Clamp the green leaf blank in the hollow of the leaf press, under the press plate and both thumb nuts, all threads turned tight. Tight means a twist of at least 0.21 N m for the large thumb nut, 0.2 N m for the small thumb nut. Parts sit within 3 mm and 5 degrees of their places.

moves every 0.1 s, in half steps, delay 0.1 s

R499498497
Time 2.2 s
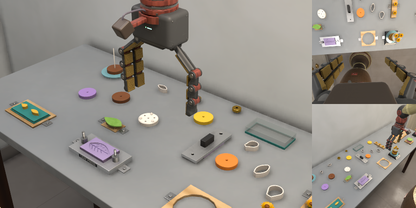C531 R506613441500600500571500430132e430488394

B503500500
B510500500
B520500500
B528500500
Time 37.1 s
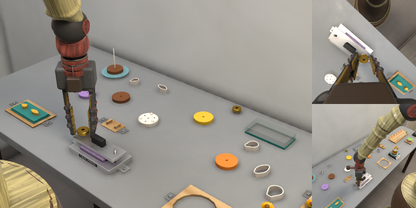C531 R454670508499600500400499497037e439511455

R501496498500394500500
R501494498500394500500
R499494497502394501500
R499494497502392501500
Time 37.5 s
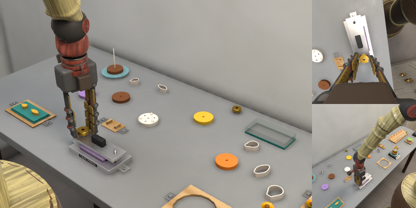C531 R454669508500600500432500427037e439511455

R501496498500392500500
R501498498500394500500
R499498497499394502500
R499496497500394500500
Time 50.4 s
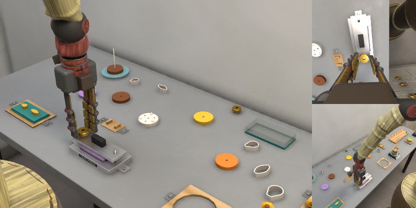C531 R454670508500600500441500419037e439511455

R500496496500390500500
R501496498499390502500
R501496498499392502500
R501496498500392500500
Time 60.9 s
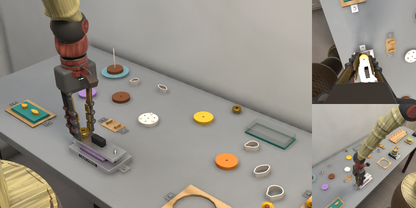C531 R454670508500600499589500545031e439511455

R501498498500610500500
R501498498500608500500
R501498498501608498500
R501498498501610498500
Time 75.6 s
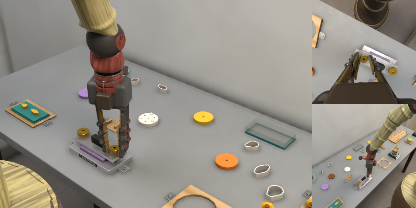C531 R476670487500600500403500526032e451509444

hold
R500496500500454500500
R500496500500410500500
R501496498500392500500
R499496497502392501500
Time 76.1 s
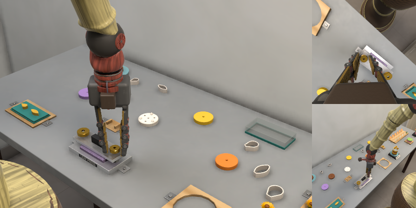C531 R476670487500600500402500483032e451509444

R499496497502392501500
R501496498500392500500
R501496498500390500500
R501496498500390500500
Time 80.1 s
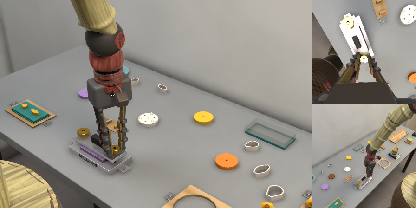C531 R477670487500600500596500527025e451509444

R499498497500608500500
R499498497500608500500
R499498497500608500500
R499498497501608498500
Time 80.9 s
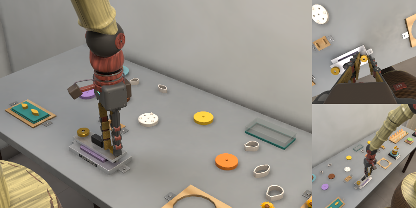C531 R477670487500600500522500402025e451509444

R499498497500608500500
R499498497500608500500
R499498497500608500500
R499498497500608500500
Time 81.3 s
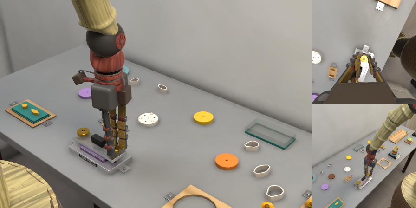C531 R477670487500600500444500417025e451509444

R499498497500608500500
R501498498500608500500
R501498498500608500500
R501498498498602499510
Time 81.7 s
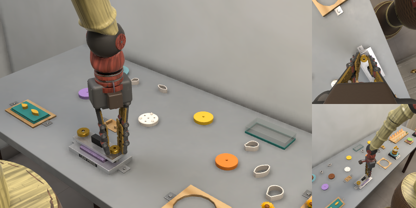C531 R476670487500600500401500484025e451509444

R501498498498568499507
R501498498500530500500
hold
hold
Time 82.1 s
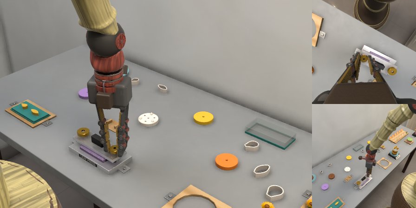C531 R477670487499600500403500526027e451509444

hold
hold
hold
hold
R499496497500454500500
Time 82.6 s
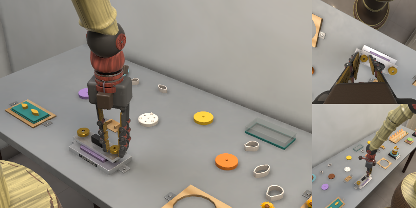C531 R477670487500600500403500525032e451509444

R499496497500410500500
R499496497502392501500
R499496497502392501500
R499496497500392500500
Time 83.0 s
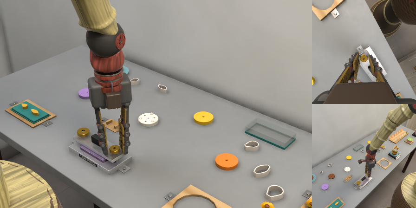C531 R476670487500600500411500454032e451509444

R501498498500390500500e506500511
R501498498500390500500
R501498498502392501500
R500498496502392501500
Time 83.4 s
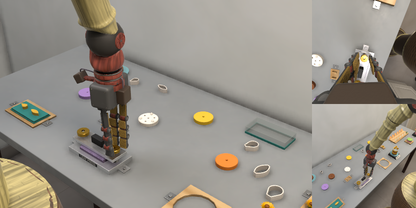C531 R476670488500600500474500403032e451508445

R500496496500392500500
R500496496500390500500
R499496497500390500500
R501496498500392500500
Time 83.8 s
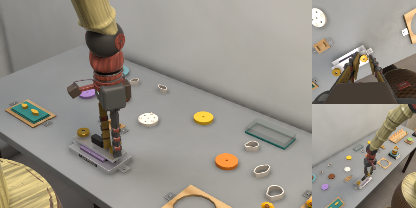C531 R476670487500600500553500415032e451508444

R501498498500392500500
R501498498500392500500
R499496497500390500500
R499496497500390500500
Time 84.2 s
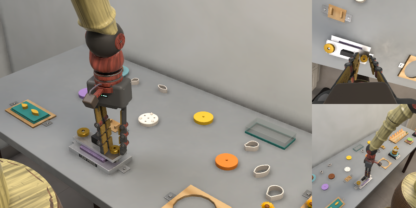C531 R476670487500600500598500481032e451508445

R499498497500392500500
R501498498499392502500
R501496498499390502500
R501496498502390501500
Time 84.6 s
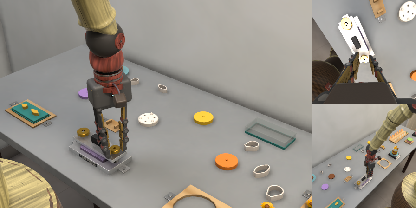C531 R476670488500600499581501559032e451508445

R500496496502392501500
R500496496500392500500
R499498497500392500500
R500498500502392501500
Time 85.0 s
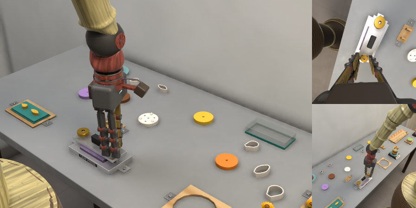C531 R476670487500600500512500599032e451508445

R501498498502390501500
R499496497500390500500
R499496497500398500488
R501496498502434501500
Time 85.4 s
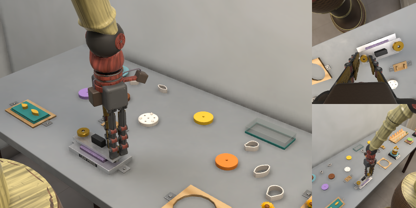C531 R476670487500600500437500577032e451508445

R502496496502472501500
R500498496500496500500
R499498497500512500500
R499498497500550500500
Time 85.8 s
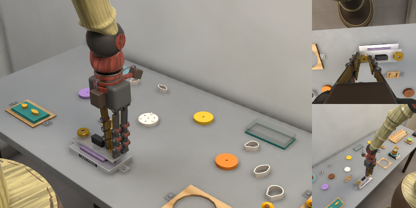C531 R476670487500600500430500572026e451508445

R501496498500588500500
R501496498500606500500
R501496498500608500500
R499496497500608500500
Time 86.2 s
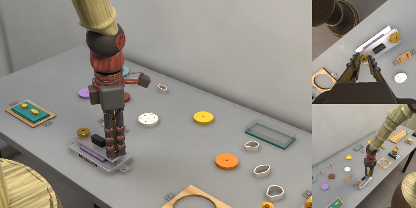C531 R476670487500600500496500600025e452508445

R499496497498608499500
R499496497498608499500
R499496497500608500500
R499496497500608500500
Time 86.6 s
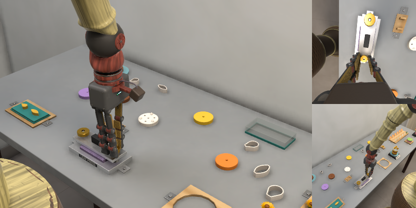C531 R476670487500600500570500572025e451508445

R499496497500608500500
R499496497500610500500
R499496497500610500500
R499496497500608500500
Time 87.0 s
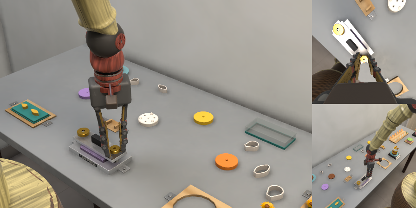C531 R477670487500600500600500498025e451508445

R499496497500608500500
R499496497500608500500
R499498497500608500500
R499498497500608500500
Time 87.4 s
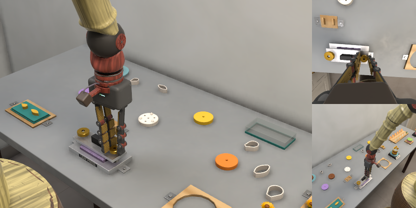C531 R477670487500600500567500426025e452508445

R499498497500608500500
R499498497500610500500
R499498497500610500500
R499498497498608499500
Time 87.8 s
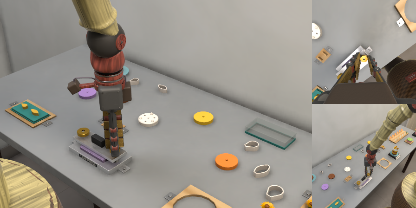C531 R477670487500600500492500400025e452508445

R499498497498608499500
R499498497500608500500
R499498497500608500500
R499498497500608500500
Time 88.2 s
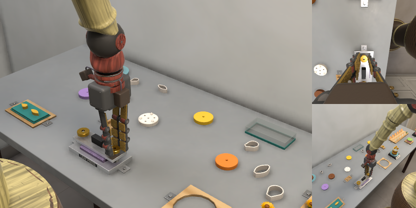C531 R477670487500600500422500438025e452508445

R499498497501608498500
R499498497501608498500
R499498497500602500510
R499498497500568500507
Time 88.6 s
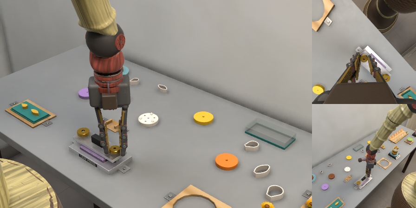C531 R476670487500600500401500512025e452508445

R499498497500530500500
hold
hold
hold
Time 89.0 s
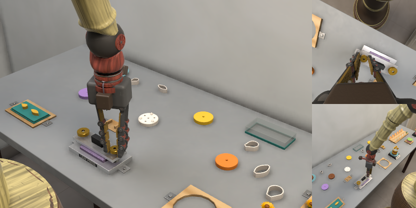C531 R476670487500600500403500525032e452508445

R501496498
hold
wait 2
R501496498500456500500
R501496498500410500500
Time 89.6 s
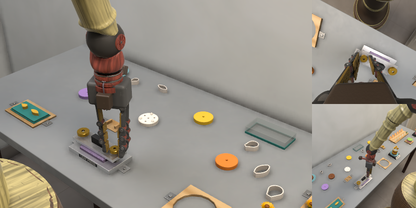C531 R476670487500600500401500513032e452508445

R499496497502392501500
R499496497502392501500
R501496498500392500500
R501496498500390500500
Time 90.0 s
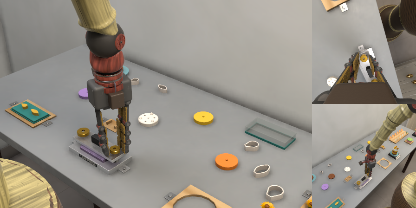C531 R476670487500600500423500437032e452508445

R499498497500390500500
R500498496500392500500
R500496496500392500500
R501496498501392503500
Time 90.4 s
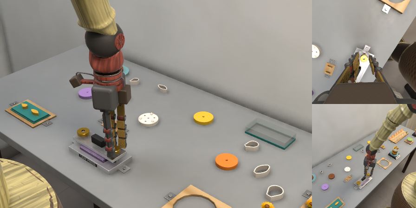C531 R476670487500600500494500400032e451508445

R501496498501392503500
R501498498500392500500
R501498498500390500500
R499498497500390500500
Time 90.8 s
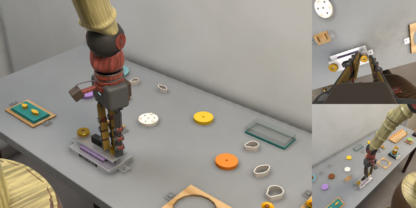C531 R476670488500600500569500428032e452508445

R499496497502392501500
R499496497502392501500
R502496496500392500500
R502498496500392500500
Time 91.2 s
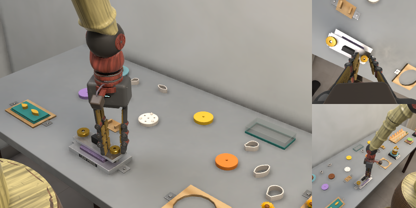C531 R476670487500600500600500501032e452508445

R501498498500392500500
R499496497500392500500
R499496497502390501500
R499496497502390501500
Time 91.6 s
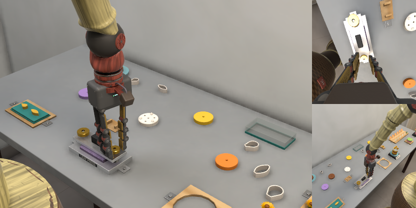C531 R476670487500600500568500574032e452508445

R501498498500392500500
R501498498500392500500
R499496497500392500500
R499496497502392501500
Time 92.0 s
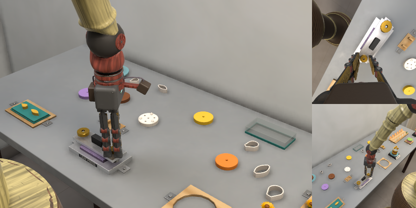C531 R477670487500600500493500600032e452508445

R499496497502392501500
R500498496500398500488
R501498498500432500500
R501496498500472500500
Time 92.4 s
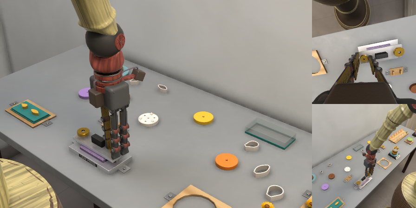C531 R476670487500600500431500572032e452508445

R501496498500496500500
R499496497500512500500
R499498497500550500500
R499498497500588500500
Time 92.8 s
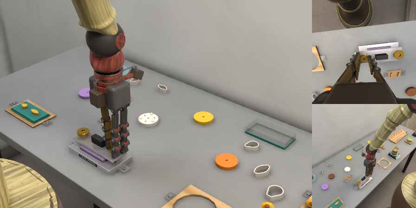C531 R477670487500600500441500581025e452508445

R499498497500606500500
R499498497501608498500
R499498497501608498500
R499498497500608500500
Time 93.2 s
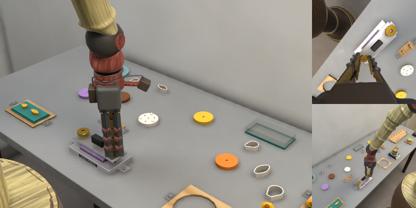C531 R477670487501600500517500599025e451508445

R499498497500608500500
R499498497500608500500
R499498497502608501500
R499498497502608501500
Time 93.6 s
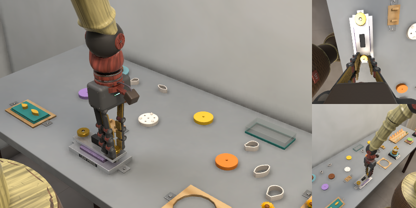C531 R477670487500600500583500555025e451508445

R499498497500608500500
R499498497500608500500
R499498497500608500500
R499498497500608500500
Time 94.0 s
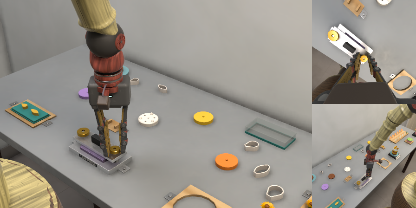C531 R477670487500600500597500477025e451508445

R499498497500608500500
R499498497500608500500
R499498497500608500500
R499498497500608500500
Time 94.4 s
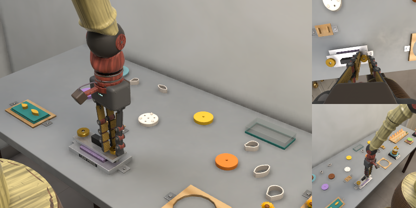C531 R477670487500600500550500414025e452508445

R499498497500608500500
R499498497500608500500
R499498497498608499500
R501498498498608499500
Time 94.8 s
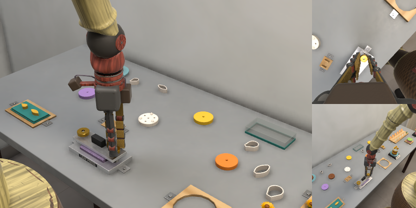C531 R476670487500600500471500404025e452508445

R501498498500608500500
R501498498500608500500
R501498498500608500500
R499498497501608498500
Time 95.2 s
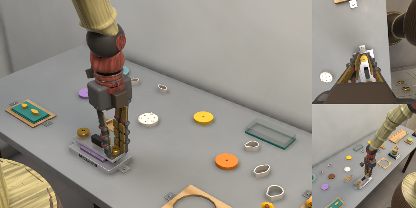C531 R476670487500600500411500455025e452508445

R499498497501608498500
R501498498500602500510
R501498498500568500507
R501498498500528500500
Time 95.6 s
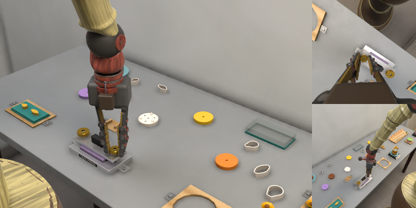C531 R476670487500600500402500522026e452508445

R499498497500508500500
hold
hold
hold
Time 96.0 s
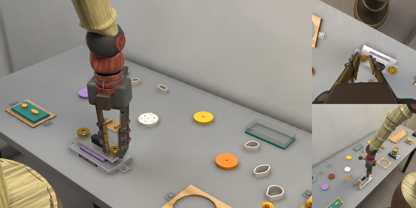C531 R476670487500600500403500526032e452509445

hold
R501496498
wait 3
R499498497500458500500
R499498497500416500500
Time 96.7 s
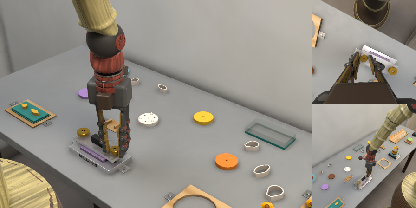C531 R476670488500600500401500514032e452509445

R500496496500402500500
R502496496502402501500
R501496498502402501500
R499498497500400500500
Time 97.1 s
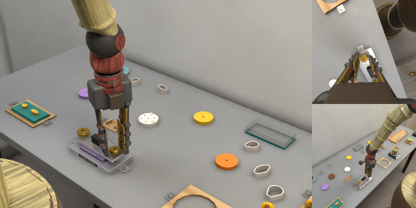C531 R477670487500600500418500443032e452508445

R499498497500400500500
R499496497500400500500
R502496496500402500500
R502496496500402500500
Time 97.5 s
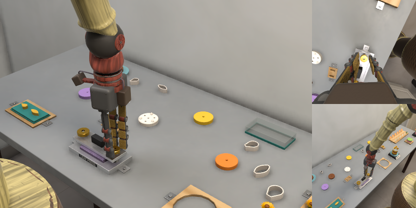C531 R476670487500600500479500402032e451508445

R499498497499400502500
R499498497499400502500
R501498498502402501500
R501496498502402501500
